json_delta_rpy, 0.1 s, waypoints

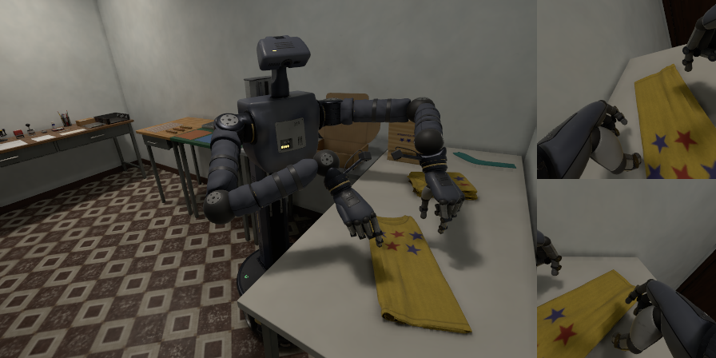R 574 -35 109, 16 31 -94, 96 -27 7, 37, tips 15 11 124, 15 82 125, 6 44 74, -10 40 66, -21 40 59. L 615 147 108, -2 -6 -100, -94 33 0, 36, tips 15 -12 124, 15 -82 125, 6 -43 74, -10 -40 66, -21 -39 60. Base. Camera 990 -504 561, -83 38 -42, 44 89 -8

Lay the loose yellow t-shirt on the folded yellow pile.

{"right": {"position": {"x": -10.6, "y": 18.6, "z": -21.3}, "rotation": {"roll": 4.3, "pitch": 0.3, "yaw": -8.6}, "thumb": {"thumb_x": 0.1, "thumb_y": 0.3, "thumb_z": 0.0}, "index": {"index_x": 0.0, "index_y": 0.5, "index_z": 0.0}, "middle": {"middle_x": 0.0, "middle_y": 0.5, "middle_z": -0.1}, "ring": {"ring_x": -0.1, "ring_y": 0.1, "ring_z": 0.4}, "little": {"little_x": -0.6, "little_y": 0.0, "little_z": -0.1}}, "left": {"position": {"x": 12.3, "y": -11.2, "z": -20.7}, "rotation": {"roll": -1.2, "pitch": 0.6, "yaw": -9.1}, "thumb": {"thumb_x": -0.2, "thumb_y": 0.1, "thumb_z": 0.0}, "index": {"index_x": 0.0, "index_y": -0.2, "index_z": 0.0}, "middle": {"middle_x": -0.2, "middle_y": 0.0, "middle_z": 0.1}, "little": {"little_x": 0.6, "little_y": -0.1, "little_z": -0.5}}, "base": {"forward": 0.0, "left": 0.0, "turn_left": 0.1}}
